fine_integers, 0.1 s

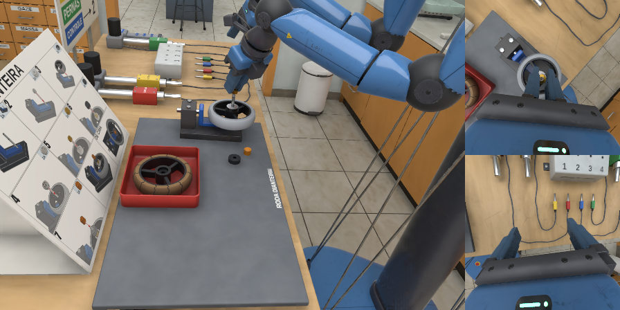R 474 -430 162, 40 -22 -89, 10 -96 28, 94. L 502 -166 148, 23 -39 -89, -86 -51 0, 16. Camera 617 651 532, -13 -80 -59, -99 9 10
47363,-43028,16223,28213,2229,5682,9400,50157,-16606,14761,24764,-14011,5979,1636

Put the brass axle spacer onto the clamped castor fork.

47390,-43049,16215,28214,2231,5681,9400,50125,-16603,14073,24766,-14011,5975,0
